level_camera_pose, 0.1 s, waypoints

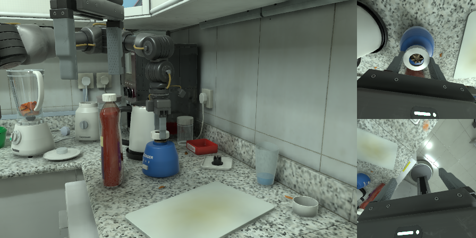R -122 15 446, 0 100 0, -29 0 -96, 110. L -64 253 1011, -1 100 0, 30 0 -95, 61. Base. Camera 397, 0 20 98, 100 0 0
R470504361500600500471500404110 L484563503499600500530500405061 B500500500

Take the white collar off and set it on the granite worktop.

L484560502500600500517500402051
